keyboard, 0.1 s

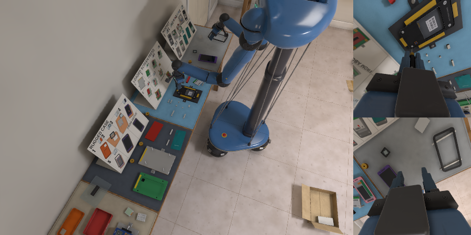R 243 1374 1611, -27 93 24, 65 -1 76, 50. L -45 1424 1141, 0 100 0, 44 0 -90, 16. Base. Camera 1518, -3 85 52, 100 4 0

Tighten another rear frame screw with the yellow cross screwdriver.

L> d1 f1 q13 x16
